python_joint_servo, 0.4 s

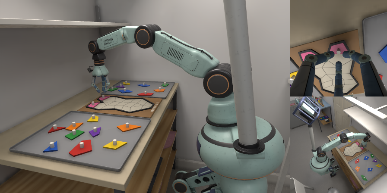R joints 16 46 49 4 76 118, 611 -177 69, -2 1 -100, -71 -70 0, 26, tips 0 -21 146, 18 10 146, -19 11 147. Torso joints 154. Base. Camera 22 818 404, 29 -90 -33, -95 -30 -4
arm.servo_j([0.283, 0.796, 0.849, 0.062, 1.324, 2.066])
arm.gripper.move(0.026)
arm.move_thumb(0.000, -0.021, 0.146)
arm.move_index(0.018, 0.010, 0.146)
arm.move_middle(-0.019, 0.011, 0.147)
torso.move(0.154)
base.move(0.000, 0.000, 0.000)

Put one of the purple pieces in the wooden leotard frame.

arm.servo_j([0.269, 0.763, 0.910, 0.059, 1.297, 2.071])
arm.gripper.move(0.027)
arm.move_thumb(0.000, -0.022, 0.146)
arm.move_index(0.018, 0.010, 0.147)
